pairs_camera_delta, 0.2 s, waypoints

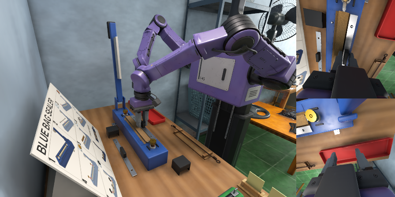R -44 11 857, -3 93 37, -49 -34 80, 60. L -28 110 664, -3 93 37, 87 -16 46, 22. Base. Camera 1231, 3 -93 -37

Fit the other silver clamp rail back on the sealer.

R: position x=+0 y=+0 z=+0 rotation rx=-0.1 ry=+0.1 rz=+0.1 | L: position x=-2 y=-30 z=-18 rotation rx=+0.1 ry=-0.2 rz=-0.1 | base forward=+0 left=+0 turn_left=+0.1
